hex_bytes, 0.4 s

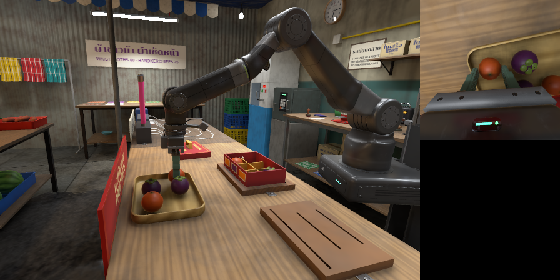R -103 267 683, 0 100 -1, 16 -1 -99, 50. Base. Camera 316, 0 24 97, 100 -1 0

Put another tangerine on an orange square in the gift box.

86B7FD5F18008008008E5800800800
